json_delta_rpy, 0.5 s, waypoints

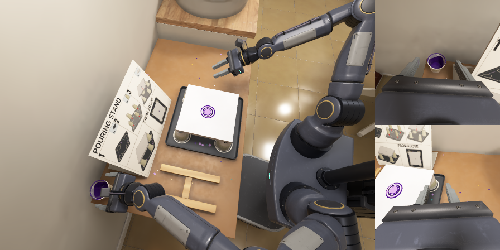R 554 -277 179, 74 35 -58, 42 -91 -1, 42. L 748 369 169, 80 19 -57, 24 -97 0, 92. Base. Camera 471 313 838, 14 -39 -91, -93 -37 2

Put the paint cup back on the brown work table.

{"right": {"position": {"x": -0.1, "y": -0.1, "z": 0.0}}, "left": {"position": {"x": -0.3, "y": -1.3, "z": 0.2}, "rotation": {"roll": 0.0, "pitch": 0.1, "yaw": 0.0}}, "base": {"forward": 0.1, "left": -0.2, "turn_left": 0.0}}
